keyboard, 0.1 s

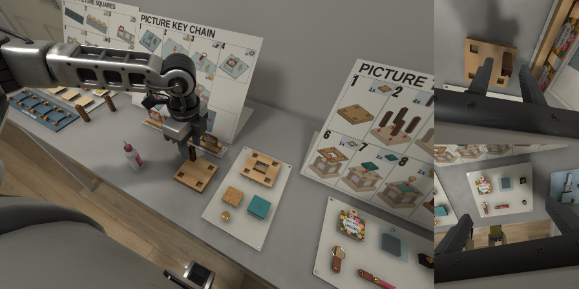R 388 196 116, 0 100 0, 91 0 -42, 110. L -69 399 322, 0 100 -1, 49 0 87, 40. Base. Head 25 50. Camera 461, 0 77 64, 100 0 0

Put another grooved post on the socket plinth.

L> a8 r10 w6
